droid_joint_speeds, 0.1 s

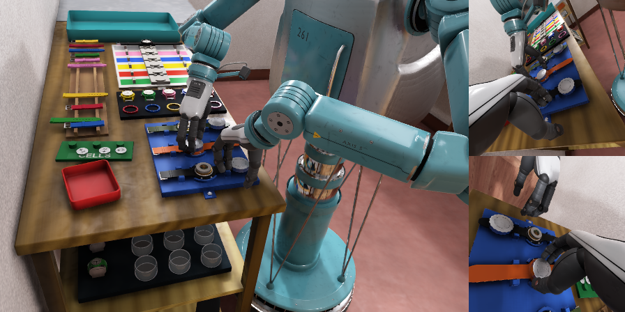R joints 45 29 -64 120 28 -75 34, 416 -30 839, 0 1 -100, 77 64 1, 41, tips 15 19 124, 24 74 125, 6 75 125. L joints 55 52 -64 117 77 -58 -24, 402 129 858, 0 0 -100, -19 98 0, 50, tips 15 -14 125, 24 -79 125, 6 -79 126. Torso joints 287. Base. Camera 735 593 1297, -47 -67 -57, -86 51 11

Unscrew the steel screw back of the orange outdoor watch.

[0.15, 0.11, -0.04, -0.10, 0.46, 0.32, -0.53, 0.62, 0.000, 0.000, 0.000, 0.000, 0.016, 0.000, 0.000, 0.016, 0.000, 0.00, 0.00, 0.00, 0.00, 0.00, 0.00, 0.00, 0.48, 0.000, 0.000, 0.000, 0.000, 0.000, 0.000, 0.000, 0.000, 0.000, 0.000, 0.000, 0.000, 0.00]
